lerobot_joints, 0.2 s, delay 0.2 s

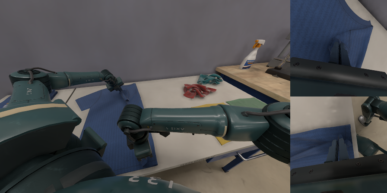R joints 94 -23 -98 94 -91 91 157, 242 155 878, 15 -14 -98, -65 -76 1, 5. L joints 100 85 -116 85 -105 42 73, 496 601 863, 53 21 -82, 78 -49 38, 3. Torso joints 344. Base. Head 37 37. Camera 98 53 1285, 63 48 -60, 60 -80 0
{"right_j1.pos": 93.8, "right_j2.pos": -23.1, "right_j3.pos": -98.5, "right_j4.pos": 94.2, "right_j5.pos": -91.1, "right_j6.pos": 90.7, "right_j7.pos": 157.4, "right_grip.pos": 5, "left_j1.pos": 99.6, "left_j2.pos": 84.6, "left_j3.pos": -116.2, "left_j4.pos": 84.8, "left_j5.pos": -105.4, "left_j6.pos": 42.0, "left_j7.pos": 73.2, "left_grip.pos": 3, "t1.pos": 343.6, "forward.pos": 0.0, "left.pos": 0.0, "turn_left.pos": 0.0, "pan.pos": 37.2, "tilt.pos": 37.2}

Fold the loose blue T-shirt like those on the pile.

{"right_j1.pos": 93.3, "right_j2.pos": -22.2, "right_j3.pos": -100.6, "right_j4.pos": 94.8, "right_j5.pos": -92.6, "right_j6.pos": 89.7, "right_j7.pos": 157.5, "right_grip.pos": 6, "left_j1.pos": 98.3, "left_j2.pos": 82.3, "left_j3.pos": -116.5, "left_j4.pos": 83.8, "left_j5.pos": -106.1, "left_j6.pos": 40.7, "left_j7.pos": 75.6, "left_grip.pos": 0, "t1.pos": 343.6, "forward.pos": -0.2, "left.pos": 0.1, "turn_left.pos": 0.0, "pan.pos": 37.1, "tilt.pos": 37.2}
